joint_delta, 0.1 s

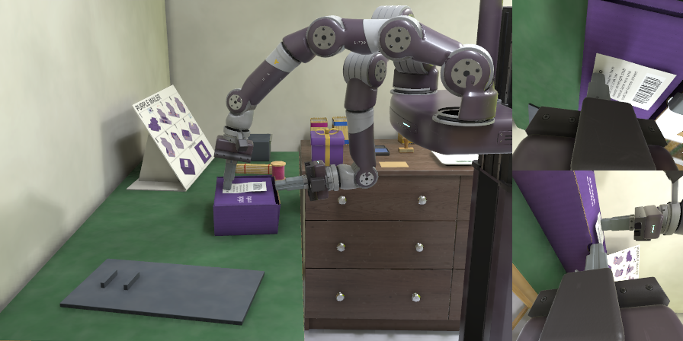R joints -46 57 59 73 45 -90 -83, 455 -10 85, 99 0 -12, 12 0 99, 0. L joints -22 65 12 57 -8 36 -62, 592 -9 93, 20 0 -98, -98 0 -20, 0. Torso joints 777. Base. Camera 548 1424 561, -2 -96 -29, -100 3 -2

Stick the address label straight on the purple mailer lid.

R505542488471491536500501 L501510499492503500496500 T499 B500500500
